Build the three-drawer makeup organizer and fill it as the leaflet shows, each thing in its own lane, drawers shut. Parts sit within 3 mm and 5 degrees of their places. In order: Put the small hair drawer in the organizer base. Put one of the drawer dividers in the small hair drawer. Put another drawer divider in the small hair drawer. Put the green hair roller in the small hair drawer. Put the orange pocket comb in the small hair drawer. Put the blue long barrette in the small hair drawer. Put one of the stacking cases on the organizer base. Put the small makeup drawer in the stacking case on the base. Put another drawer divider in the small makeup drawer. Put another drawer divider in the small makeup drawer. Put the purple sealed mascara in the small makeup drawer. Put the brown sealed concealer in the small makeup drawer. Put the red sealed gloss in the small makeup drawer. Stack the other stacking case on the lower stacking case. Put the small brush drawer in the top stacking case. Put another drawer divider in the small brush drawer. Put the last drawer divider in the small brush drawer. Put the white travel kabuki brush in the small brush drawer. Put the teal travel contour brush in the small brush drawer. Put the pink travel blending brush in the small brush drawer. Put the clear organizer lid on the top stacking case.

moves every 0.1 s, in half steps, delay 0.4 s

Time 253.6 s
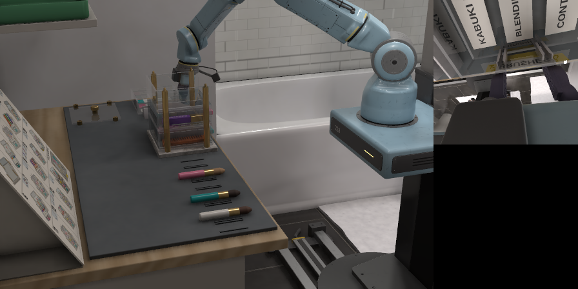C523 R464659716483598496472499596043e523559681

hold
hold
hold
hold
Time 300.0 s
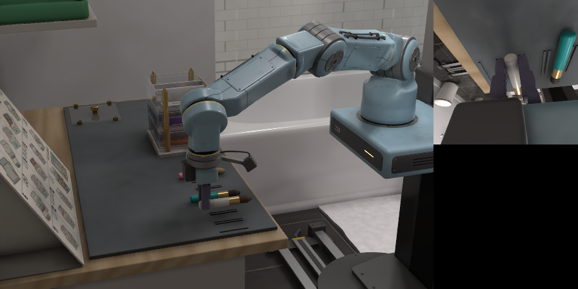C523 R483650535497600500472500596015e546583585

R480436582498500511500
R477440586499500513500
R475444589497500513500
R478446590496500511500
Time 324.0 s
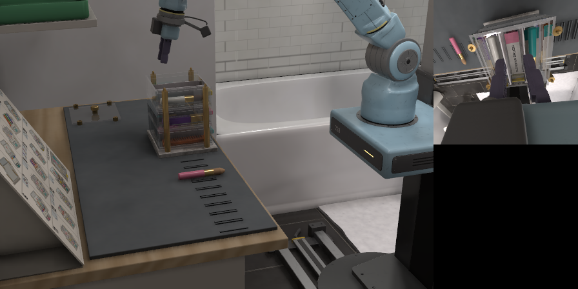C523 R458603633480598495472499596023e546534635

R521558412505502483500
R521568414505500485500
R521572422503500485500
R518580429503500487500
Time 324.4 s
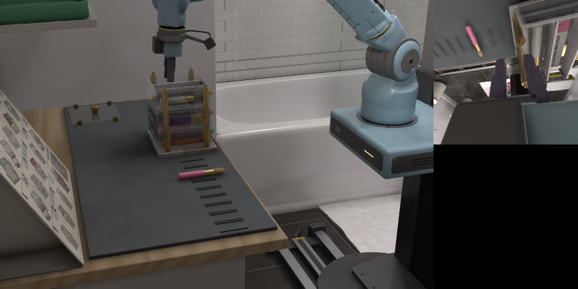C523 R463610611493600499472499596023e544541623

R516586438502500489500
R513590452500502492500
R510590467501502494500
R505572483
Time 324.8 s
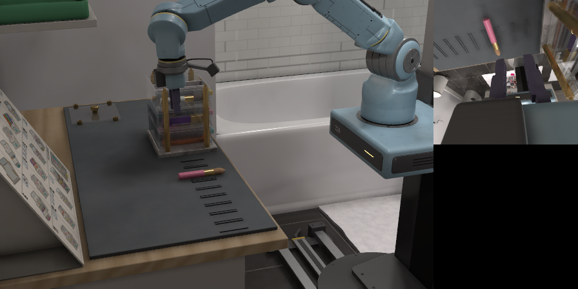C523 R467624593505600503473499596023e540553612

R503548493
R500524500500500500500
hold
hold
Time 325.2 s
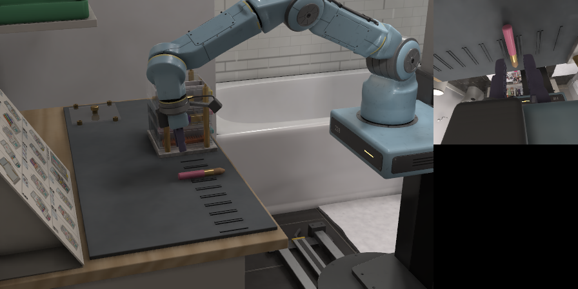C523 R470643582512599504473499596023e536566605

hold
hold
hold
hold
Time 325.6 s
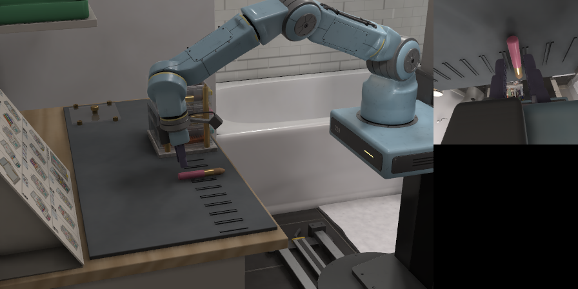C523 R470650581512599504473499596023e535570604

hold
hold
hold
hold
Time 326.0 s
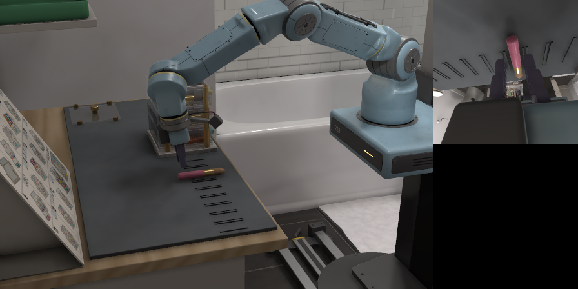C523 R470650581512599504473499596023e535569604

hold
hold
hold
hold
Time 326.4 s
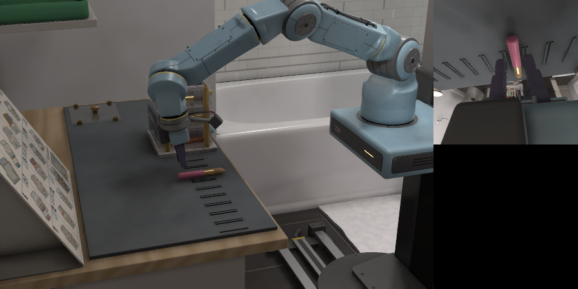C523 R470650581512599504473499596023e535569604

hold
hold
hold
hold
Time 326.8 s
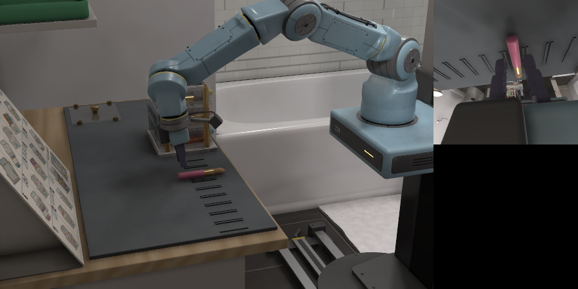C523 R470650581512599504473499596023e535569604

hold
hold
R500512500
R500526502500498500500
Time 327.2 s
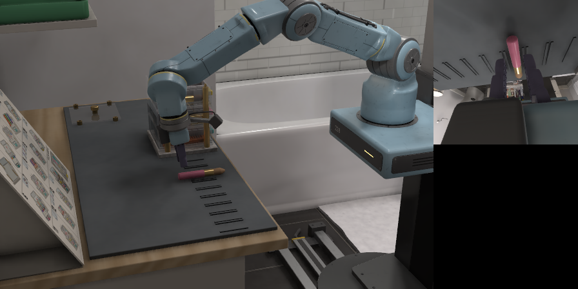C523 R470650581512599504473499596023e535569604

R500534502
R500534500
R498528502
R499518504
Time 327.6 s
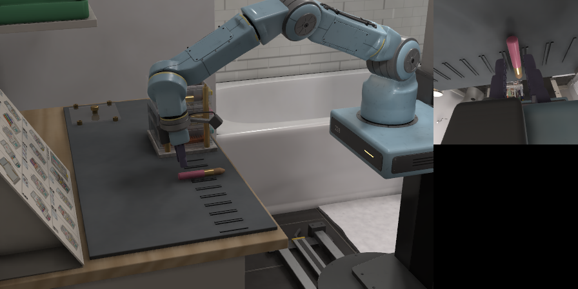C523 R470651581512599504473499596023e535570604

hold
R500502500
R500500500500500500489
hold
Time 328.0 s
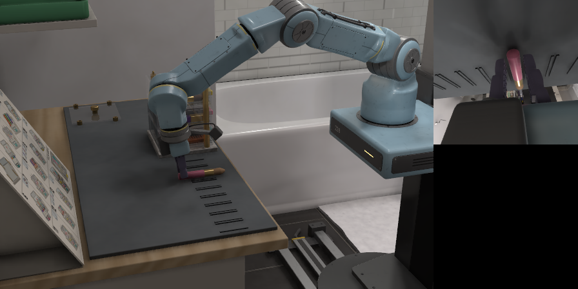C523 R470658581512599505472499596023e533573604

hold
hold
hold
R500500500500500500495
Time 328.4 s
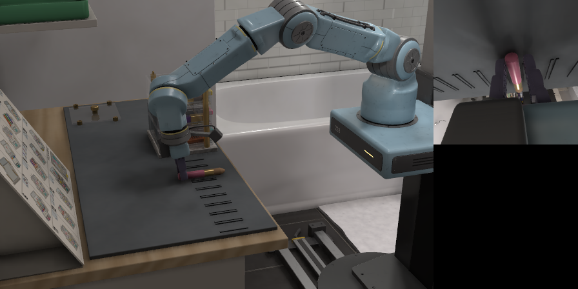C523 R470659582512599505472499596022e533574604

hold
hold
hold
hold
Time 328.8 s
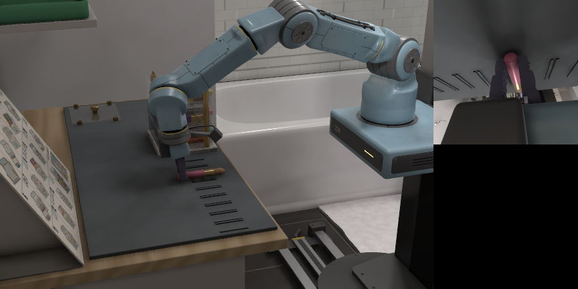C523 R470659582512599505472499596016e533574604

hold
hold
hold
hold
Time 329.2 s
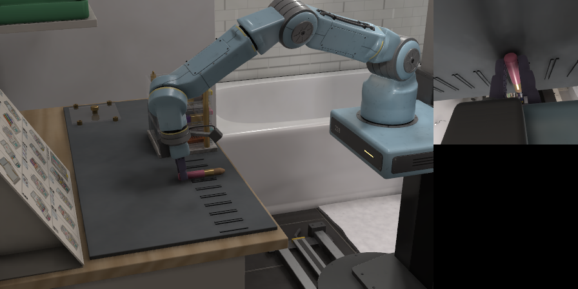C523 R470659582512599505472499596015e533574604

hold
hold
hold
hold
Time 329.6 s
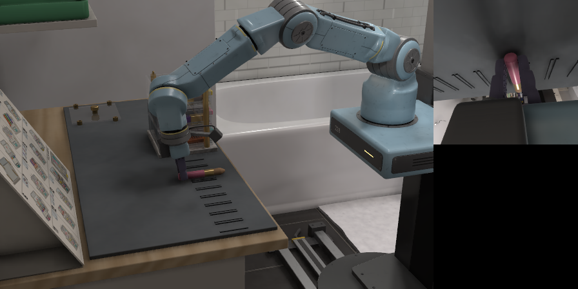C523 R470659582512599505472499596015e533574604

hold
R500482500
R500460500e512480498
R500436500499500504500
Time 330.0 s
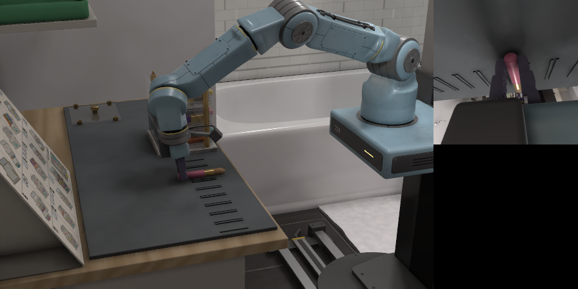C523 R470659582512599505472499596015e533574604

R500418498498500509500
R502406500497500513500
R502404502497498515500
R504404499495498515500
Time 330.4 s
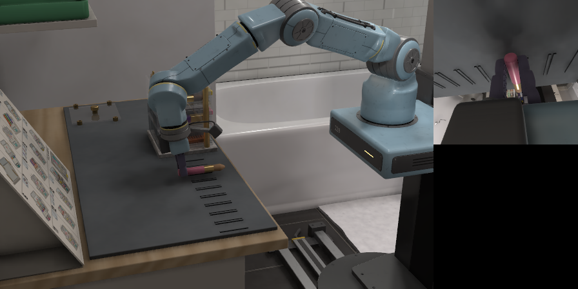C523 R470655582512599504472499596015e534572604

R504404497495500517500
R502402500494500520500
R504406499494498520500
R502408500494498520500
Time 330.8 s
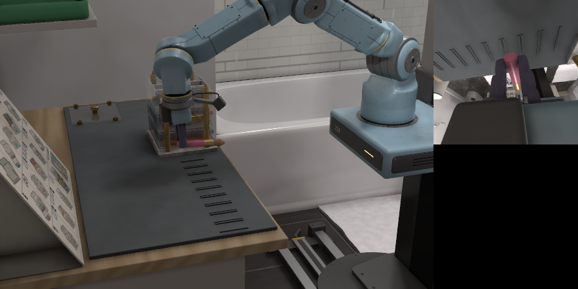C523 R470636582503600502472499596015e541558606

R504418497495500517500
R502438498497500515500
R502464500498500511500
R502484500
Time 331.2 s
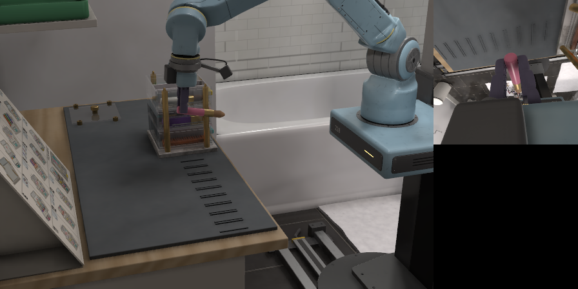C523 R471615582489599497471500596015e551544610

R500494500498500502500
hold
R500502500
hold
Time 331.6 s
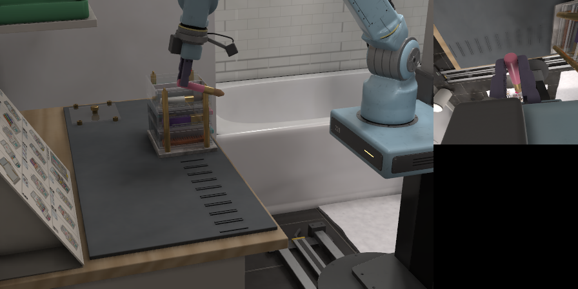C523 R472601582478597495471499596015e557537612

hold
B500499500
B500492500
B500480500
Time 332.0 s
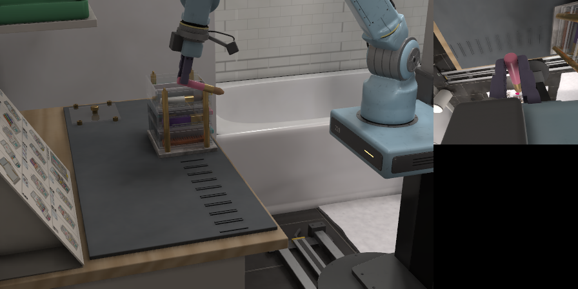C523 R472600582477597494471499596015e558536613

B500467500
B500456500
B500447500
B500442500
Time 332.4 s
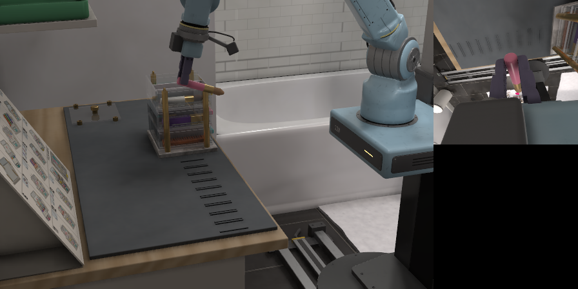C523 R472601582477597494471499596015e558536614

B499440500
B499441500
B500446500
B500452500
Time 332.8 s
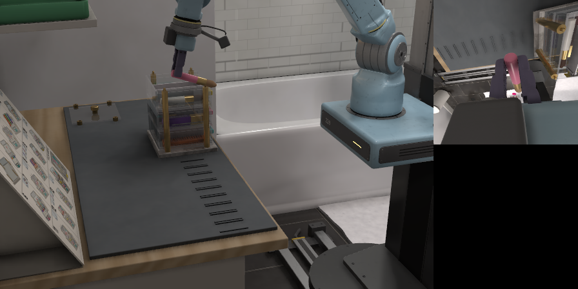C523 R467601600477597494471499596015e553536631

B500463500
B500475500
B500488500
hold
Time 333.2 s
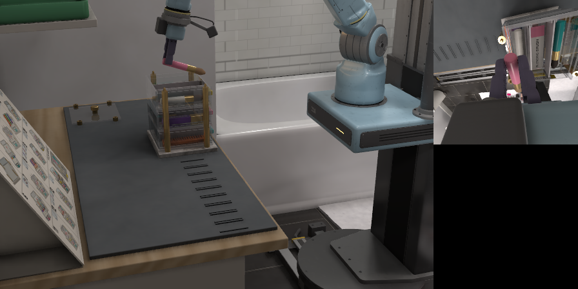C523 R460601625477597494471499596015e546536655

hold
hold
hold
hold
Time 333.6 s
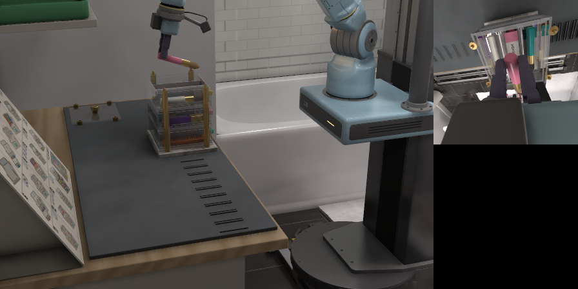C523 R456601637477597494471500596015e542536667

hold
hold
hold
hold
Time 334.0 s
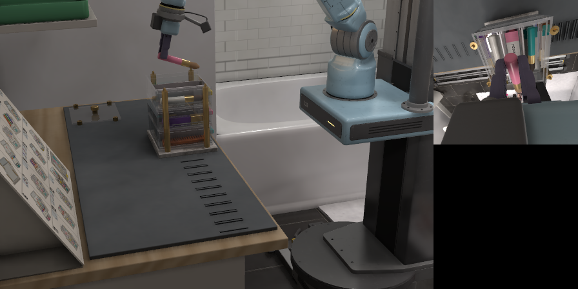C523 R457601636477597494471499596015e543536666

hold
hold
hold
hold
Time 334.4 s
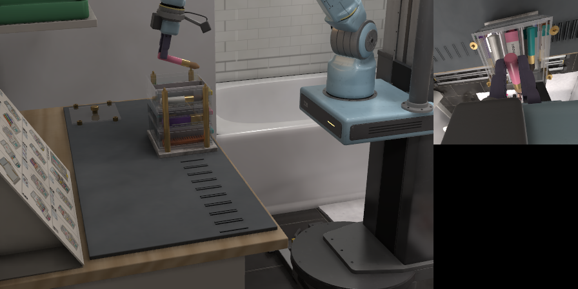C523 R457601636477597494471499596015e543536667

hold
hold
hold
hold
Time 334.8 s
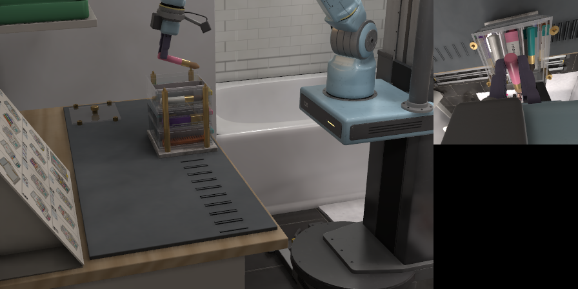C523 R457601636477597494471499596015e543536667

hold
hold
hold
hold
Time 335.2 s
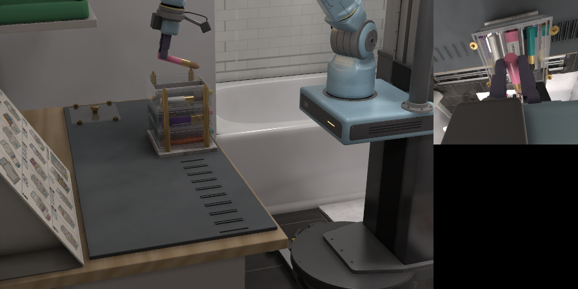C523 R457601636477597494471499596015e543536667

hold
hold
R500518500
R500538498
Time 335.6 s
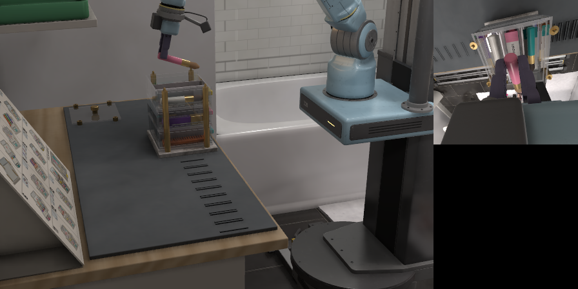C523 R457601636477597494471499596015e543536667

R500554498
R500556500500500502500
R500554500
R502550498
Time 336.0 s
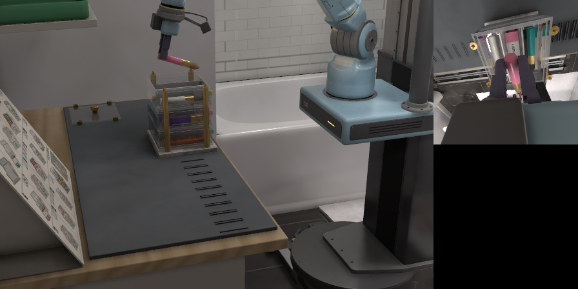C523 R457602636477597494471499596015e542536666

R500536500
R500518502
R500508500
R500504498500500500510
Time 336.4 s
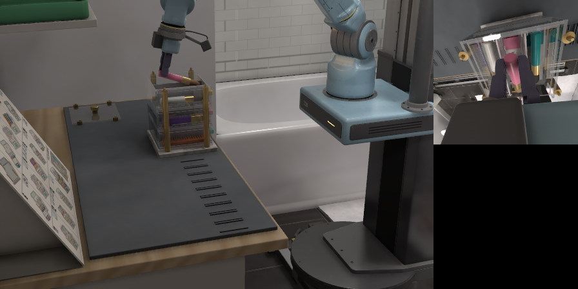C523 R456614635477597494471499596015e541539664

R500502500500500500504
R502500500
hold
hold
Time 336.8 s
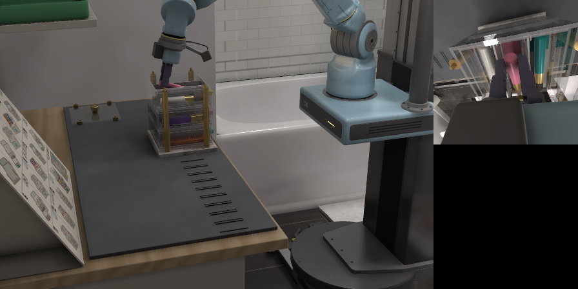C523 R456619636477597494471499596015e539541663

hold
hold
hold
hold
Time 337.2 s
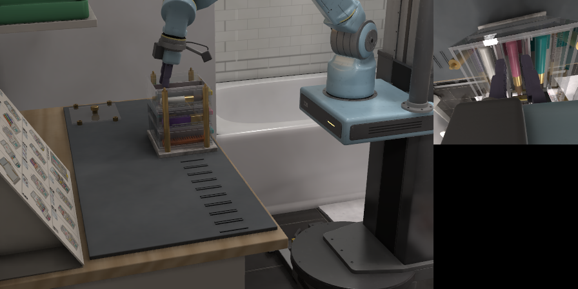C523 R457619635477597494471499596020e540541663

hold
hold
hold
hold
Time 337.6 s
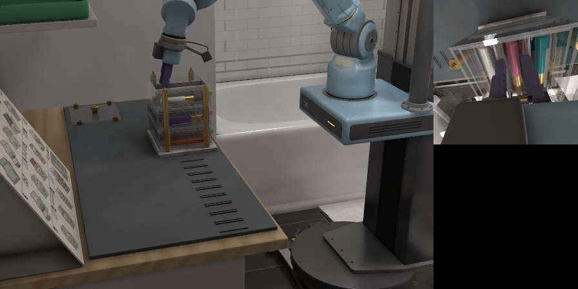C523 R457619635477597494471499596020e540541663

hold
hold
hold
hold
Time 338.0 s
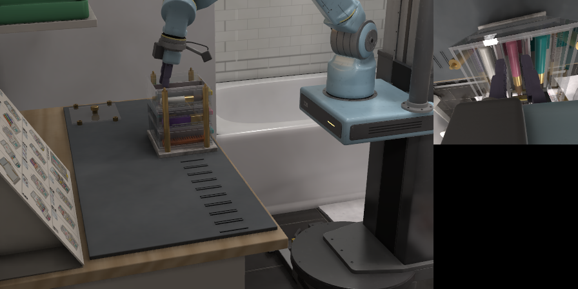C523 R457619635477597494471499596020e540541663

hold
hold
hold
hold
